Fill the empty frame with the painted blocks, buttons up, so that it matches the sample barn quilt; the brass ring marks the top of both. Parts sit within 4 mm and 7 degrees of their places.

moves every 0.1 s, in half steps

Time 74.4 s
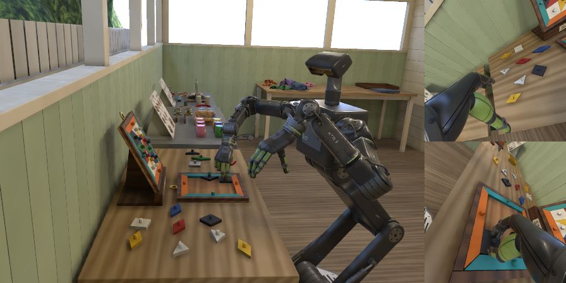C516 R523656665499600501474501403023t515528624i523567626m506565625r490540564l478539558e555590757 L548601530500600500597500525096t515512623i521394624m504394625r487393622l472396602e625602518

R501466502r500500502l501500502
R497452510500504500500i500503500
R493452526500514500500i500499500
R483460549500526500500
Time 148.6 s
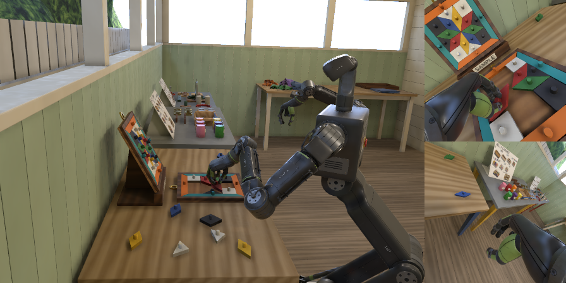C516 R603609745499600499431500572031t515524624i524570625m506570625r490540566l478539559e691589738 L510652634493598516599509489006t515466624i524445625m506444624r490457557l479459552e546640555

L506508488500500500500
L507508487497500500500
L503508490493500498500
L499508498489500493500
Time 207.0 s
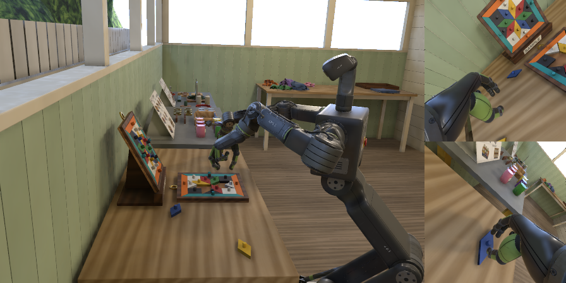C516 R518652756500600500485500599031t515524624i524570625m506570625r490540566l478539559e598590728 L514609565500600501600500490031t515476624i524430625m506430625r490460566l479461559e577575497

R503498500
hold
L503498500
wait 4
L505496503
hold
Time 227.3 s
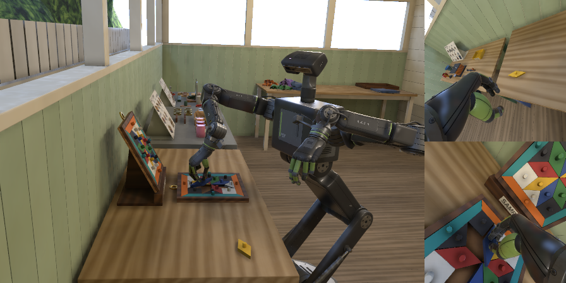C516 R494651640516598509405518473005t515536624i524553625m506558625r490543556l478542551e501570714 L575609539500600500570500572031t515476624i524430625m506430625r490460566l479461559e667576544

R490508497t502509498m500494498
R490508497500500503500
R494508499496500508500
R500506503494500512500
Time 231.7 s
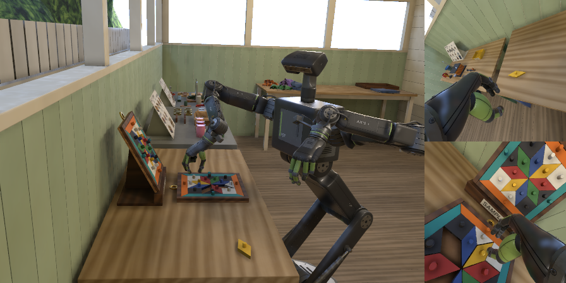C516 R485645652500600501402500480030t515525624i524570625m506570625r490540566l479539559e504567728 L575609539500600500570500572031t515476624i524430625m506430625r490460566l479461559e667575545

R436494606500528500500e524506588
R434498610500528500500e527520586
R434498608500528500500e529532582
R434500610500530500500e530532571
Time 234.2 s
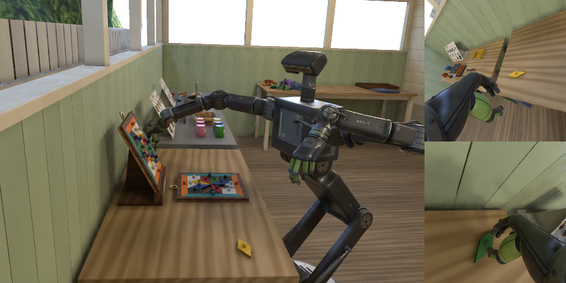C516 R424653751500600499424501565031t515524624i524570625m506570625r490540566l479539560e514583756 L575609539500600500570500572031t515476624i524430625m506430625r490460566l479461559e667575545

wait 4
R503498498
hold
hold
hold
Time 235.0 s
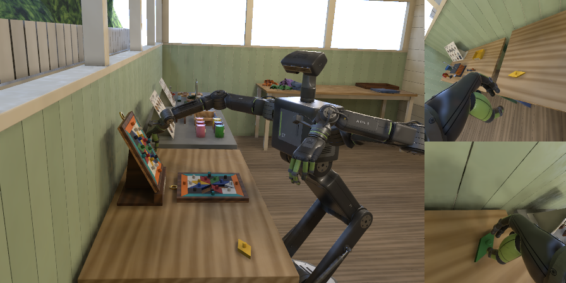C516 R424653750500600499424501565031t515524624i524570625m506570625r490540566l479539560e514583756 L575609539500600500570500572031t515476624i524430625m506430625r490460566l479461559e667575545

R500504500t500505500i500496500m500496500
R500514500
R502520499i500495500m500496500
R502520499t500504500i500495500m500496500
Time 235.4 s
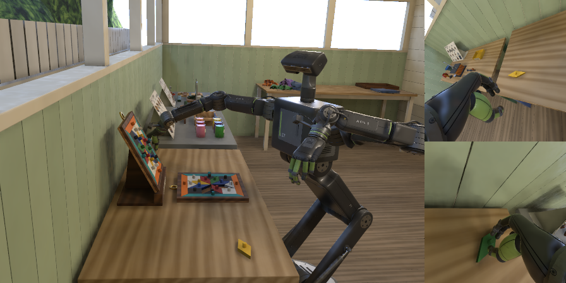C516 R424656750500600499424501565021t515529624i524565625m506565625r490540566l479539560e514584756 L575609539500600500570500572031t515476624i524430625m506430625r490460566l479461559e667575545

R502514499i500495500m500496500
R500506500t500503500i500495500m500496500
R500500500t500503500i500495500m500495500
Rt500504500i500495500m500496500
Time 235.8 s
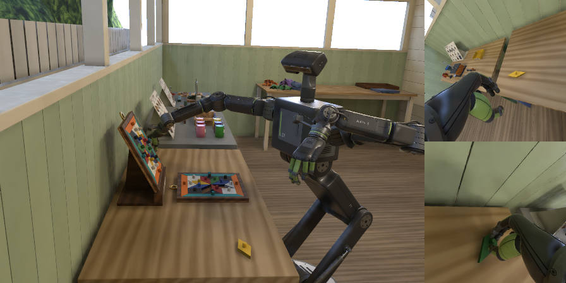C516 R424658750500600499424501565012t515533624i524559625m506560625r490540566l479539560e513585755 L575609539500600500570500572031t515476624i524430625m506430625r490460566l479461559e667575545

Rt500504500i500495500m500495500
Rt500504500i500495500m500495500
Rt500501500i500499500m500499500
Rt501505498i499498499m500499499r500500499l500500499
Rt501510497i499496498m500497498r500500497l500500497
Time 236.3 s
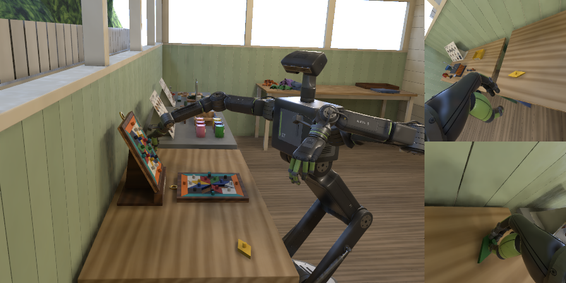C516 R424658750500600499424501565008t515534625i524556626m506558626r490540566l479539560e513585755 L575609539500600500570500572031t515476624i524430625m506430625r490460566l479461559e667575545

Rt501512496i499495498m500495497l501500497
Rt501510497r500500497
Rt501511497i499494498m500494498r500500497l501501498
R502494499l500500498
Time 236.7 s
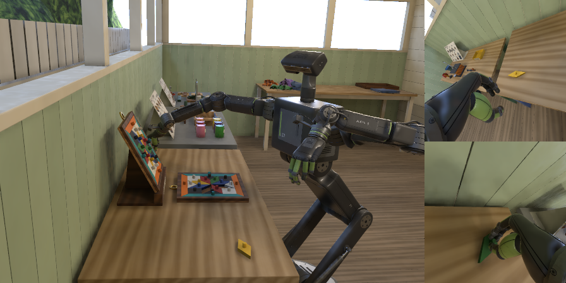C516 R424658750500600499424501565006t515536624i524556625m507557625r490540562l479540556e513585755 L575609539500600500570500572031t515476624i524430625m506430625r490460566l479461559e667575545

R502474499t501510497m499495498r500500497l500500498
R503452498r500500497l500500498e507480509
R514444486498492501500e517470522
R529450472497484500500i498496499r500501498l500501498e526476533
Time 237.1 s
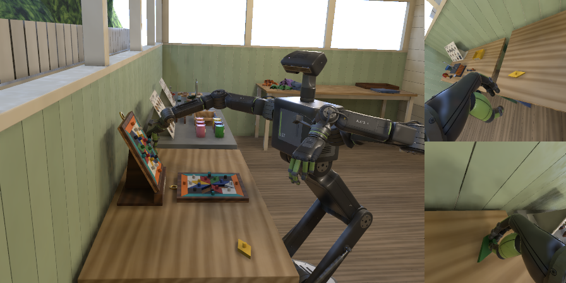C516 R425650749500600498422501563005t515536624i524555625m506557625r491540559l479540554e515581758 L575609539500600500570500572031t515476624i524430625m506430625r490460566l479461559e667575545

R548462454499472498500r499501498l500501498
R562472436498460497500
R573484422498454497500t500509497i499495498r499501499l500501499
R578492411498448497500l500501499
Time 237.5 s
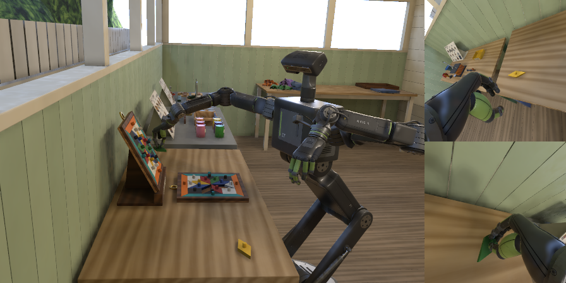C516 R438644736501600498408502540005t515536624i523555626m506557625r490541557l478541552e524581768 L575609539500600500570500572031t515476624i524430625m506430625r490460566l479461559e667575545

R579498407498446494500
R578498405498446494500r500502499
R577498401498446494500
R575500401498446494500e502492499
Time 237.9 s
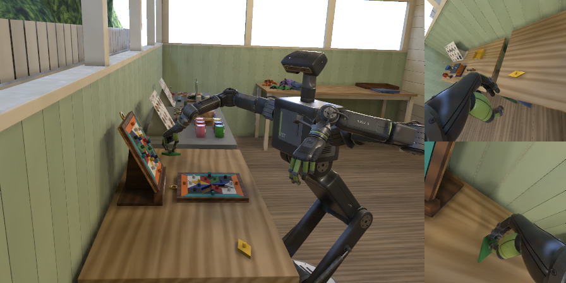C516 R455644716505600498400505501005t515536624i524555625m506557625r490543556l478542551e529582772 L575609539500600500570500572031t515476624i524430625m506430625r490460566l479461559e667575545

R572500397498446494500
R571498396499446496500
R568500396501446494500
R565500395501446494500
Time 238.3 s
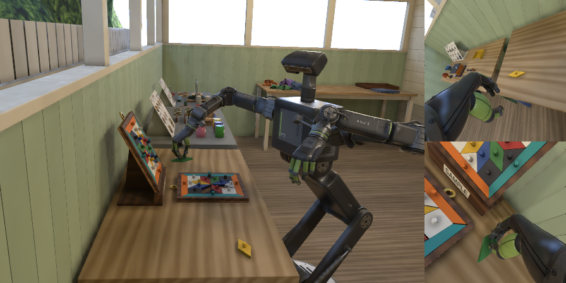C516 R471644693508600502408508461005t515536624i524555625m506557625r490543556l478542551e525580769 L575609539500600500570500572031t515476624i524430625m506430625r490460566l479461559e667575545

R564500394501446494500e457478452
R561498391502446496500
R559498390502446496500
R559500390502446496500
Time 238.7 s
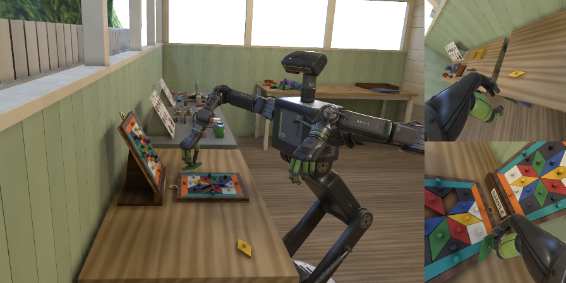C516 R485644670510599508432512427005t515536624i524555625m506557625r490543556l478542551e515576756 L575609539500600500570500572031t515476624i524430625m506430625r490460566l479461559e667576545

R555498388502446496500e449480410
R553498390502448496500
R546496400503454498500
R538498416502460499500
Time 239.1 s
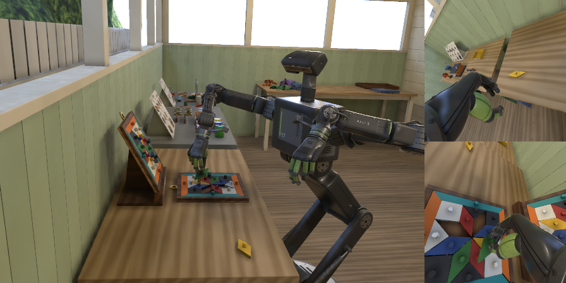C516 R496644647508599514465516408005t515536624i524555625m506557625r490543556l478542551e505572736 L575609539500600500570500572031t515476624i524430625m506430625r490460566l479461559e667575545

R529496434500470500500
R523498451500478500500e489498450
R515502470500484500500e494496467
R508508484500490500500
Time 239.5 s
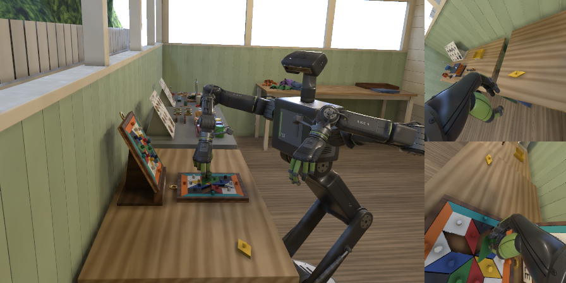C516 R501644635505598516483517403005t515536624i524555625m506557625r490543556l478542551e502572724 L575609539500600500570500572031t515476624i524430625m506430625r490460566l479461559e667575545

R503516495
R501520502
R500518503
R500510503
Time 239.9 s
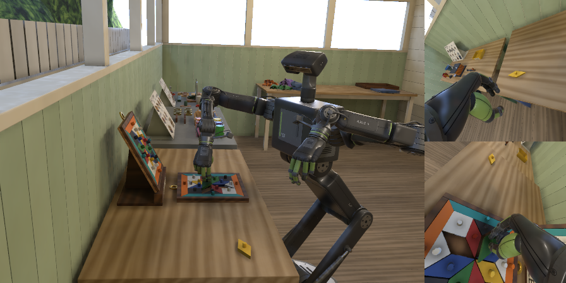C516 R501648634505598516485517403005t515536624i524555625m506557625r490543556l478542551e501574722 L575609539500600500570500572031t515476624i524430625m506430625r490460566l479461559e667575545

R501504502
hold
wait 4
R500498503
R499498506
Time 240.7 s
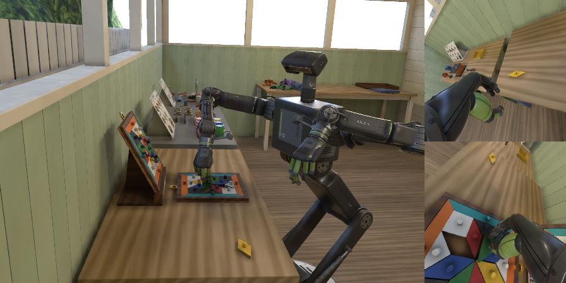C516 R501649634505599516485517403005t515536624i524555625m506557625r490543556l478542551e501575722 L575609539500600500570500572031t515476624i524430625m506430625r490460566l479461559e667575545

hold
hold
hold
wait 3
R501500504500496497500
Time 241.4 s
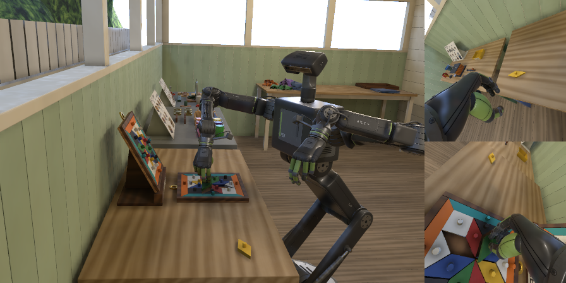C516 R501649634505599516485517403005t515536624i524555625m506557625r490543556l478542551e501575723 L575609539500600500570500572031t515476624i524430625m506430625r490460566l479461559e667575545

R501502504500494497500
R501502504500496500500
R502502503500496500500
R502504503
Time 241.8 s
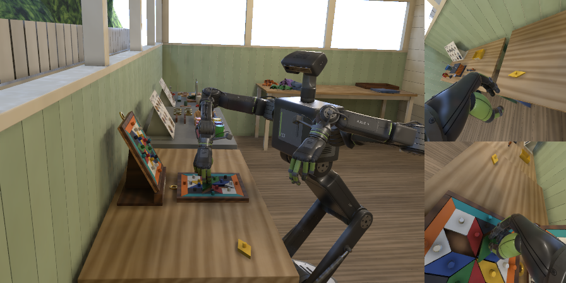C516 R501650635506598517489517402005t515536624i524555625m506557625r490543556l478542551e501576723 L575609539500600500570500572031t515476624i524430625m506430625r490460566l479461559e667575545

R500506500
R499508498
R498508494
R498508491
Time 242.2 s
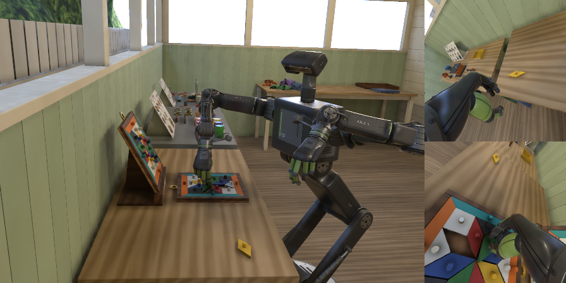C516 R501652634506598517489518402005t515536624i524555625m506557625r490543556l478542551e501577721 L575609539500600500570500572031t515476624i524430625m506430625r490460566l479461559e667575545

R497508490
R498508494494500502500
R501508502487500506500
R503508510482500506500
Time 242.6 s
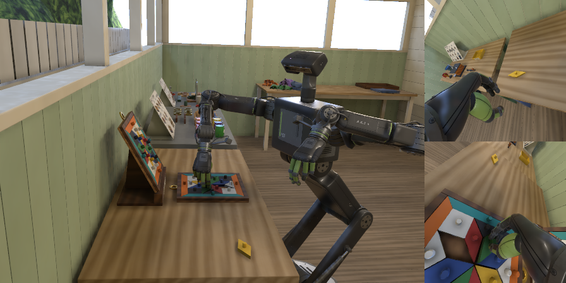C516 R501654632504599513489513401005t515535624i524555625m506557625r490543556l478542551e501579722 L575609539500600500570500572031t515476624i524430625m506430625r490460566l479461559e667575545

R503508510482500506500
R505510509484500505500
R505508509490500503500
R503504508496500501500
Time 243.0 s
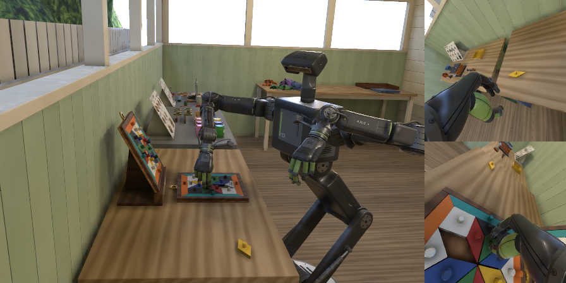C516 R501656633500600501488501401005t515536624i524555625m506557625r490543556l478542551e502582728 L575609539500600500570500572031t515476624i524430625m506430625r490460566l479461559e667575545

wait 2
Rt500504499i500498499m500497499
Rt501500500i500501500m500499500
Rt500498500i500502500m500502500
Rt500496500i500504500m500504500
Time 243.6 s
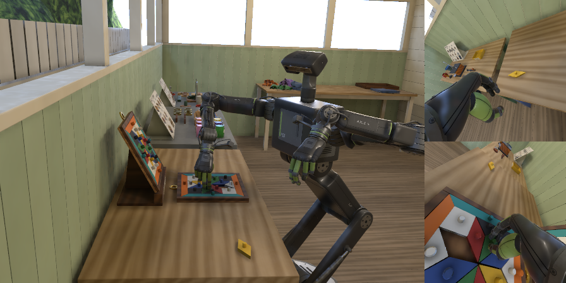C516 R501656633500600501488501401009t515534624i524556625m506558625r490543556l478542551e502582729 L575609539500600500570500572031t515476624i524430625m506430625r490460566l479461559e667575545

Rt500494500i500509500m500507500r500499502l500499501
Rt500494500i500510500m500507500r500500504l501497503
Rt500495500i500509500m501504500r500499505l500499504
Rt500498500i500506500r500497505l500499503
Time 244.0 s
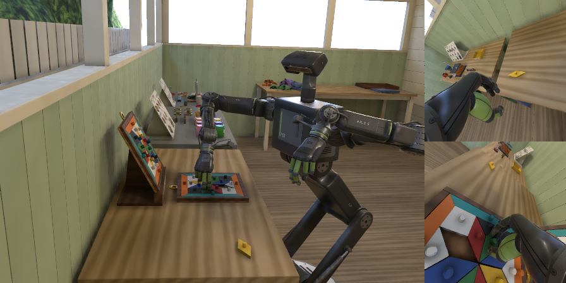C516 R501656633500600501488501401023t515528624i524566625m506565625r490542560l478540554e502582728 L575609539500600500570500572031t515476624i524430625m506430625r490460566l479461559e667575545

Rt500501500r500497504l500500502
Rr500498503l500500503
Rr500500502
Rt500503499m500499499r500501502l501500503
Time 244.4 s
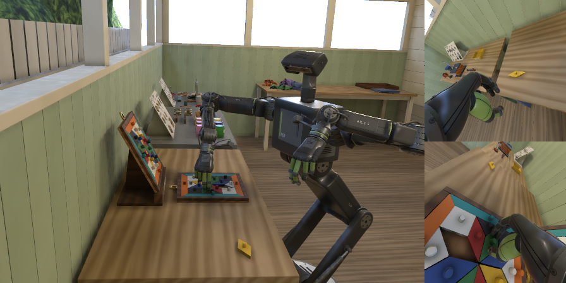C516 R501656633500600501488501401023t515529624i524568625m507565625r490540564l478540557e502582728 L575609539500600500570500572031t515476624i524430625m506430625r490460566l479461559e667575545

Rt501507498i500498500m500497499r500501500l501500500
R501488502t501506499l501500500e500488497 L493504501500496500500
R501466502t500499500i499500500m500501500r500501500e502478503 L481514495500490500500
R499448508498504501500t499492501i500502500m500506501r500500501l500500501e506472518 L460528485500482500500
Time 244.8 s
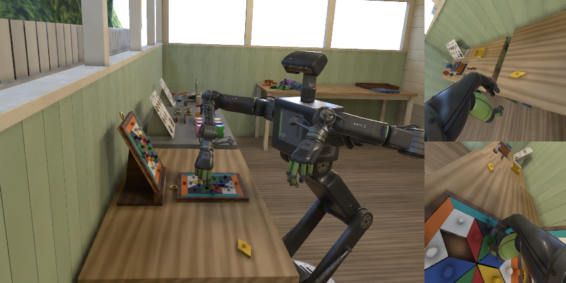C516 R501652633500600501488501401018t515533623i523567625m507564624r490541565l479540558e502580729 L572612537500600500566500576031t515476624i524430625m506430625r490460566l479461559e664578543

R497442525498512501500t499490501i500503500m500507501r500500502e512474534 L441544477500474500500
R492442547499522498500t500493501e519472554 L425556473500466500500
R492444570499530498500l500499501 L415564470500460500500
R491446589500538500500 L410574466497458500500
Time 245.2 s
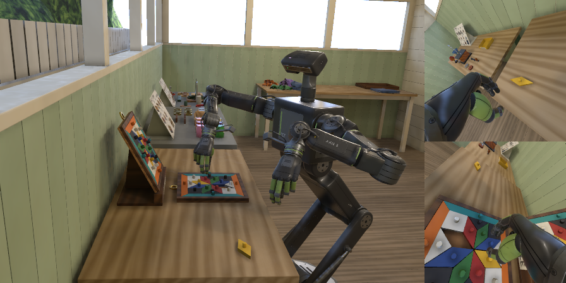C516 R500640645500600500470500405031t515524624i523570625m507570625r490540566l478539559e506574740 L555625530500600501544499590031t515476624i524430625m506430625r490460566l479461559e641596534

R488452601500544500500 L410580466497456500500
R489454608499548498500 L415580470497458500500
R489456608499550498500 L425572473497466500500
R490456607502548499500 L440562476498472501500
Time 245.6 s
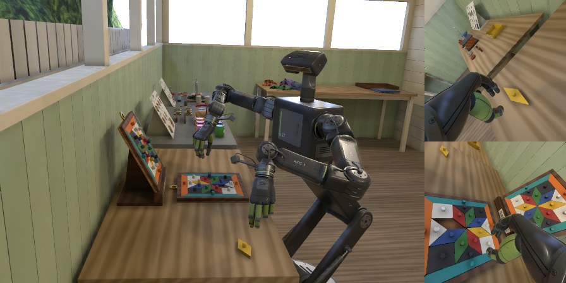C516 R497630668500600499438499422031t515524624i523570625m507570625r490540566l478539559e519575762 L538642524500600501517499599031t515476624i524430625m506430625r490460566l479461559e618611537

R490456607502548499500 L455552482498478501500
R489456608502550499500 L467542488498484501500
R489456608502550499500 L480530490498490501500
R490456607502548499500 L491520495498494501500
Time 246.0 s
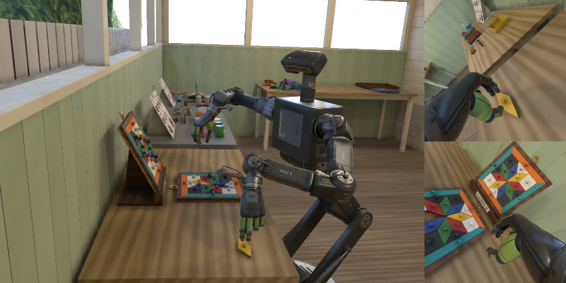C516 R494621691500600498414499450031t515524624i523570625m507570625r490540566l478539559e535581777 L531651521500600500506500600031t515476624i524430625m506430625r490460566l479461559e609616540

R489454608502548499500 L499514498
R490458600502546499500 L500508500
R492464590502540499500e538528516
R493470572502532499500e524526511 Le502494496
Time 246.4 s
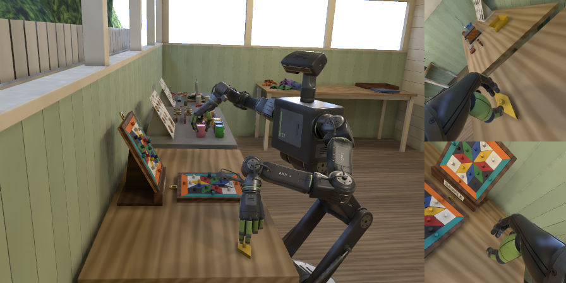C516 R492613712500600498402500479031t515524624i523570625m507570625r490540566l478539559e547588783 L531653521500600500505500600031t515476624i524430625m506430625r490460566l479461559e608617540

R495476555502526499500
R497482538502518499500
R499488524503512500500
R500492513501506502500
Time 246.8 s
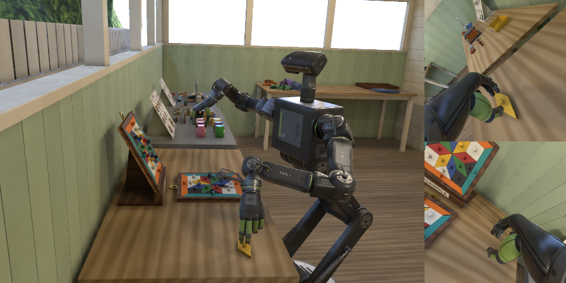C516 R491609719500600498400500492031t515524624i523570625m507570625r490540566l478539559e550591784 L531652521500600500505500600031t515476624i524430625m506430625r490460566l479461559e608616540

R501496504
R501498502500500500500
hold
R502498499
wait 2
R503498498 L503500498
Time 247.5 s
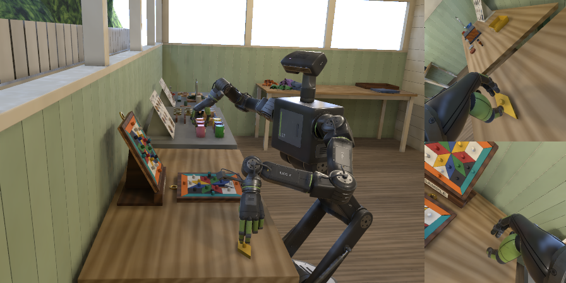C516 R491609719500600498400500492031t515524624i523570625m507570625r490540566l478539560e550591784 L531652521500600500505500600031t515476624i524430625m506430625r490460566l479461559e608616540

R502498496
hold
hold
hold
L503504500t500496500i500505500m500505500
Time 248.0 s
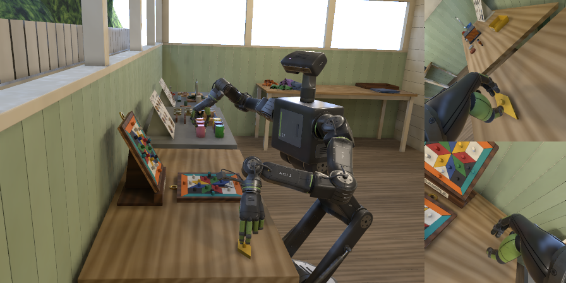C516 R491609719500600498400500492031t515524624i523570625m507570625r490540566l478539559e549591784 L531653521500600500505500600031t515476624i524430625m506430625r490460566l479461559e609616540

L503512500
L503520500t500496500i500505500m500505500
L503522500t500497500i500505500m500505500
L503516500t500497500i500505500m500505500
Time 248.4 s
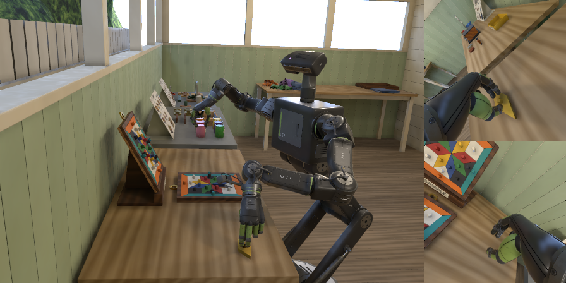C516 R491609719500600498400500492031t515524624i523570625m507570625r490540566l478539560e549591784 L531657521500600500505500600020t515471624i524436625m506436625r490460566l479461559e609618540

L501508502t500497500i500505500m500505500
Lt500497500i500505500m500505500
Lt500496500i500505500m500505500
Lt500496500i500505500m500505500
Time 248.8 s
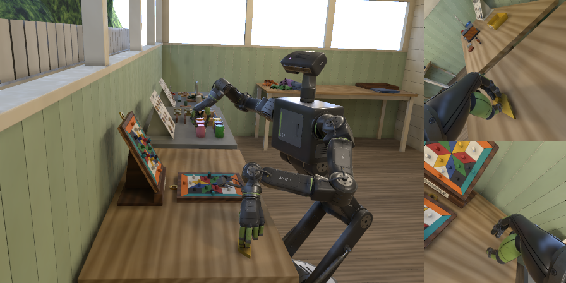C516 R491609719500600498400500492031t515524624i523570625m507570625r490540566l478539560e549591784 L531658521500600500505500600010t515468624i524443626m506443626r490460566l479461559e609618541

Lt500502500i500506500m500505500
L502498499t500499500i499502500m500501500
Lt500494498i499502498m500502498r500500499
Lt501488497i499502499m500502498r500500497l500500498
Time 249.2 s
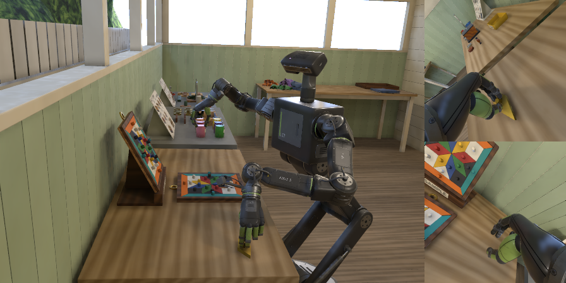C516 R491609719500600498400500492031t515524624i523570625m507570625r490540566l478539560e549591784 L531658521500600500505500600008t515468624i524446626m506445626r490460566l479461559e609618541

Lt501487496i499504498m500504497
Lt501489497m500505498r500500497l501500497
Li498506497m500506497r500500497
L503494500i499506498r500500497l501499497
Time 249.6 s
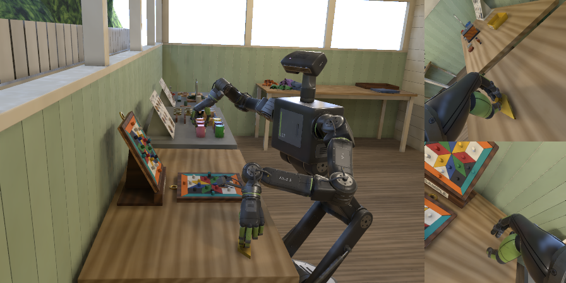C516 R491609719500600498400500492031t515524624i523570625m507570625r490540566l478539560e549591784 L531658521500600500505500600006t515465624i524445625m506444625r490460562l479461556e609618541

L503474500r500500497
L501452502500502500500
L498444517500510500500i498505498r500499497l500500498
L497450538499518498500
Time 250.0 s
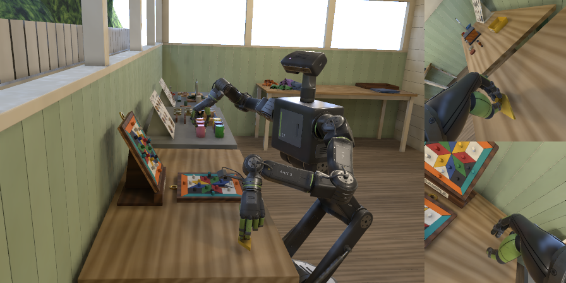C516 R491609719500600498400500492031t515524624i523570625m507570625r490540566l478539560e549591784 L531651521500600500507500600006t515466624i524446625m507445625r490460560l479460554e609616540

L494462563497532500500m499505498l500500498
L490474587497544500500t501490497r499499498l500499499e505494496
L489486603497552500500l500499499e503496498
L487494612496558501500r499499499
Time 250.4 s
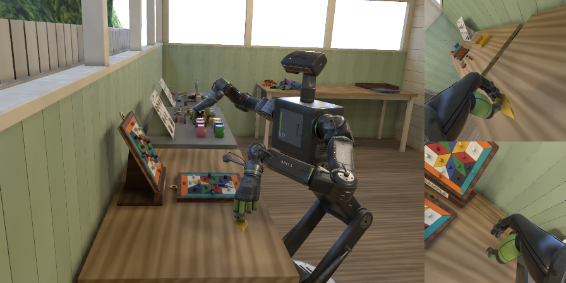C516 R491609719500600498400500492031t515524624i523570625m507570625r490540566l478539559e549591784 L529644540500600497538503592006t515466624i524445625m506445625r490459557l479459552e609614539

L488500617496560501500
L487500620497562502500r500498499l500499499
L487500620497562502500
L488500617497562502500
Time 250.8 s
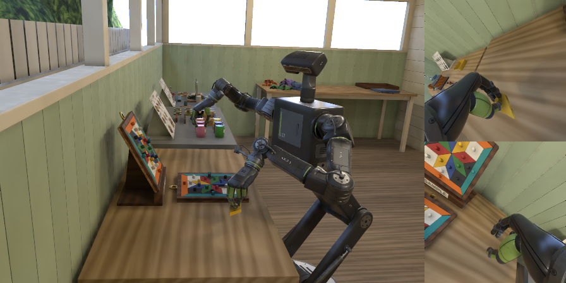C516 R491609719500600498400500492031t515524624i523570625m507570625r490540566l478539559e549591784 L526644566496600494576507565006t515466624i524445625m506445625r490457556l478458551e606617541

L488500617497562502500e473508511
L488498617498560504500e469504512
L488498617499560506500e465510517
L488498614499560506500
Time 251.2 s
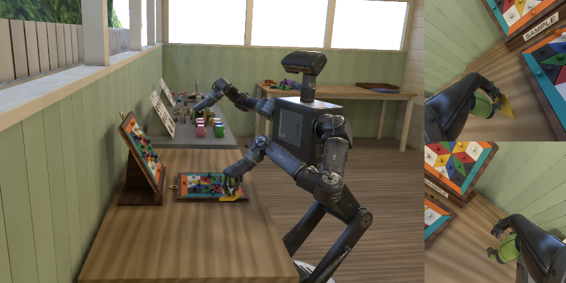C516 R491609719500600498400500492031t515524624i523570625m507570625r490540566l478539559e549591784 L523644588492599494595509530006t515466624i524445625m506445625r490457556l478458551e599619544

L488498614501562504500
L488498614501562504500
L488498614499560506500
L487498612499560506500
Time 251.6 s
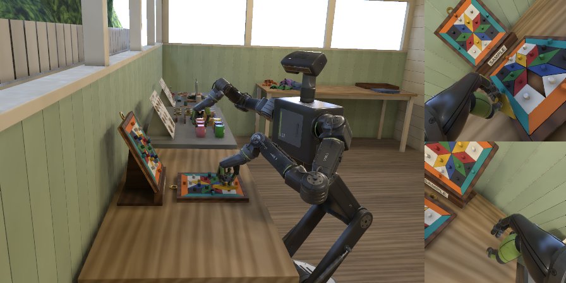C516 R491609719500600498400500492031t515524624i523570625m507570625r490540566l478539560e549591784 L519644617487599498597513478006t515466624i524445625m506445625r490457556l478458551e589622551

L488498598502554506500
L491498586504546505500e461494525
L494498566502536503500e468492520
L494498548502526503500
